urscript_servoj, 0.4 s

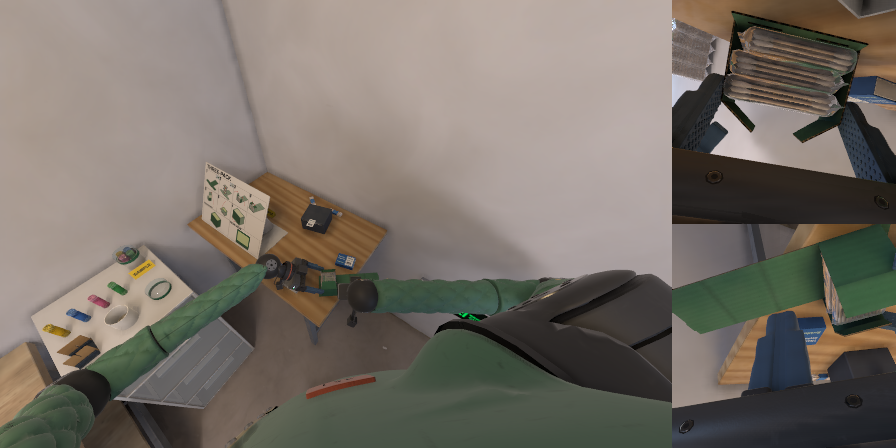R joints 6 52 -57 137 1 -87 89, 445 -218 947, 50 -11 -86, 33 94 8, 0. L joints 36 29 -74 98 95 -49 -68, 542 -134 904, -29 -80 -53, 94 -34 0, 86. Torso joints 942. Base. Camera 133 -32 1699, 62 -25 -75, -38 -93 0
servoj([0.1125, 0.9111, -0.9886, 2.3921, 0.0193, -1.5183, 1.5498]) # right
rq_move(255) # right
servoj([0.6273, 0.4996, -1.2909, 1.7123, 1.6521, -0.8550, -1.1895]) # left
rq_move(55) # left
set_torso([0.942])
set_base([0.000, 0.000, 0.0000])

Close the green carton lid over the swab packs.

servoj([0.0368, 1.0296, -1.0064, 2.3532, -0.0178, -1.4062, 1.5962]) # right
rq_move(254) # right
servoj([0.6263, 0.4992, -1.2896, 1.7082, 1.6556, -0.8561, -1.1948]) # left
rq_move(69) # left
